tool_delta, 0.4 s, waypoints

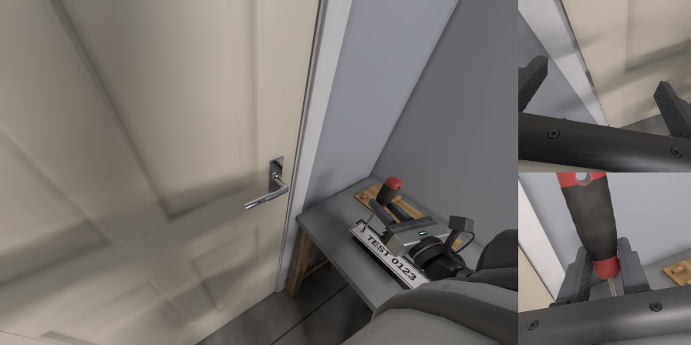R 304 374 310, -22 6 97, 97 -1 22, 27. L -480 39 -115, -23 54 81, 96 28 8, 110. Base. Head -26 41. Camera 1365, 0 66 75, 100 0 0

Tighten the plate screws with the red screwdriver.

R514520432555500497473 L500500500 E501500
